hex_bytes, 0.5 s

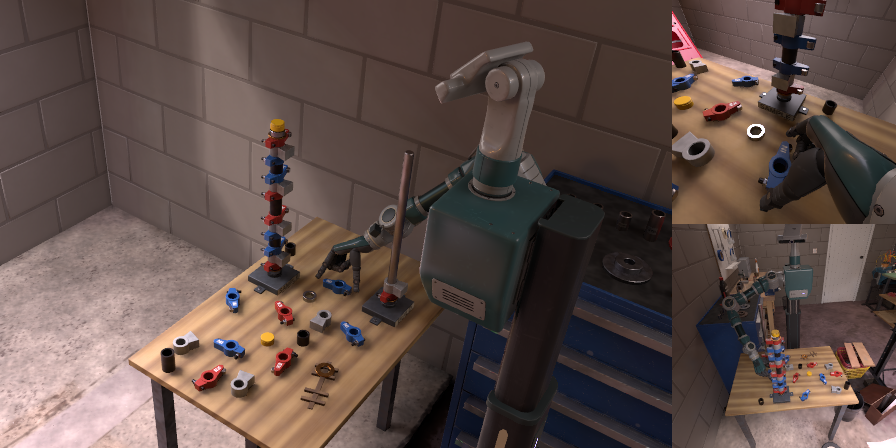R 84 1219 1511, -21 87 -44, -90 0 44, 67, tips 15 -9 124, 15 102 125, 6 44 74, -10 40 66, -21 39 60. Base. Camera 1248, 4 57 82, 100 -6 0

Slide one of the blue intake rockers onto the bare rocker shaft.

7E580382B7FC80780D4E5800800800800800800800800800800800800800800800800800800
